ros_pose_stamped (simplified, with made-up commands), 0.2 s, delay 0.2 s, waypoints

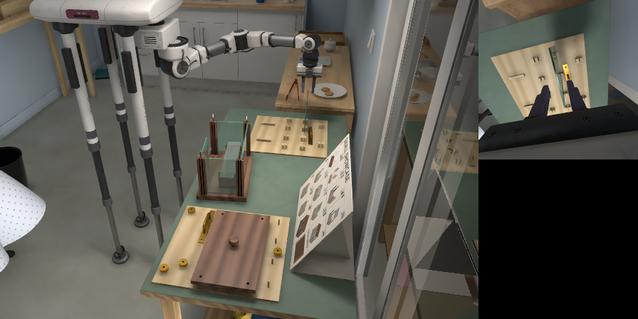R 818 159 203, 0 0 -100, 100 2 0, 34. Base. Camera 873 -1618 965, -18 82 -55, 98 20 -1
pose: {position: {x: 0.8183, y: 0.1591, z: 0.2031}, orientation: {x: 0.701, y: 0.713, z: -0.001, w: 0.001}}
gripper: {position: 0.0335}
base: {forward: 0.0000, left: 0.0000, turn_left: 0.000}

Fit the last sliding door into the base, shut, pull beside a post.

pose: {position: {x: 0.8184, y: 0.1590, z: 0.2008}, orientation: {x: 0.701, y: 0.713, z: 0.000, w: 0.002}}
base: {forward: 0.0001, left: 0.0005, turn_left: 0.000}
